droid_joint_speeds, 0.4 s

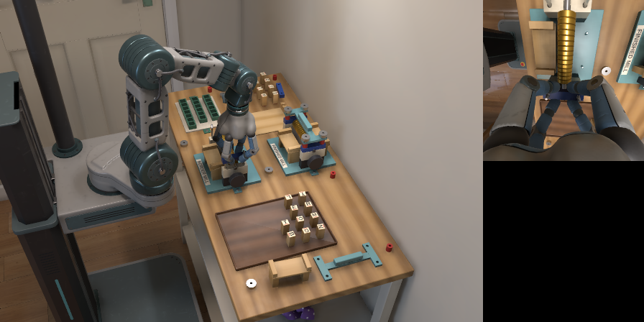R joints 57 -75 -1 128 -2 57 63, 402 -47 122, -6 0 -100, 73 -69 -4, 26, tips 0 -22 156, 22 0 156, 0 23 156, -22 0 156. Torso joints 589. Base. Camera 73 -1135 1141, 23 70 -68, 95 -31 0

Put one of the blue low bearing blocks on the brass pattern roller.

[-0.01, 0.01, 0.11, 0.09, 0.01, -0.20, -0.01, 0.80, 0.000, -0.034, 0.012, 0.049, 0.003, 0.020, 0.000, 0.046, 0.018, -0.051, 0.003, 0.023, 0.000, 0.000, 0.000, 0.000]
